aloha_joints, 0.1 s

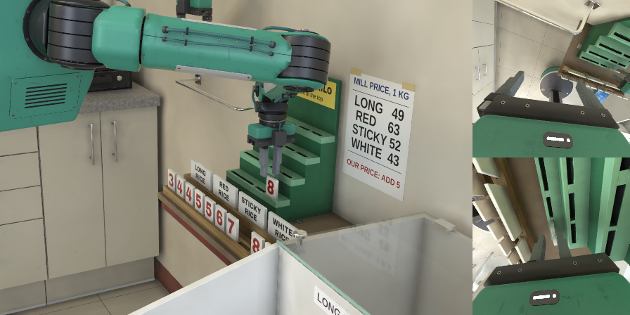R joints 83 37 -106 94 -97 71 -21, 599 -184 128, -1 0 -100, 99 -17 -1, 24. L joints 93 38 -80 91 -87 102 -127, 636 202 400, 0 0 -100, 0 -100 0, 110. Torso joints 751. Base. Camera -446 -1345 675, 60 74 -31, 78 -62 2
[1.630, 0.660, -1.399, 1.581, -1.523, 1.778, -2.211, 1.00, 1.448, 0.638, -1.846, 1.636, -1.698, 1.232, -0.367, 0.22, 0.751, 0.000, 0.000, 0.000]

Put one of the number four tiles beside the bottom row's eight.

[1.629, 0.660, -1.399, 1.580, -1.524, 1.777, -2.211, 1.00, 1.456, 0.629, -1.843, 1.730, -1.720, 1.255, -0.263, 0.22, 0.751, 0.000, 0.000, 0.000]
